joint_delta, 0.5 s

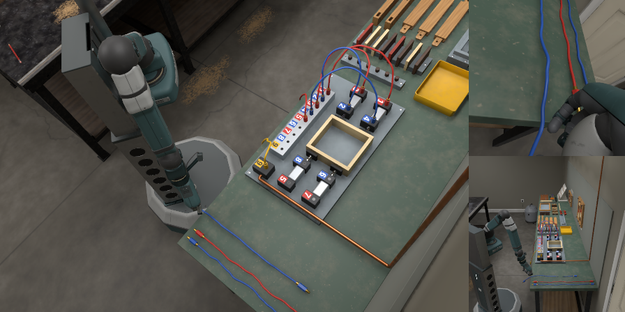R joints 85 41 125 -9 3, 113 -432 848, 1 24 -97, 3 -97 -24, 19, tips 17 23 107, 17 70 108, 6 43 74. Torso joints 694. Base. Camera 327 -1014 2100, -3 50 -87, 96 -22 -16

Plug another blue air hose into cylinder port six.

R551539474555639496t500503500i500497500m500500501 B500500500
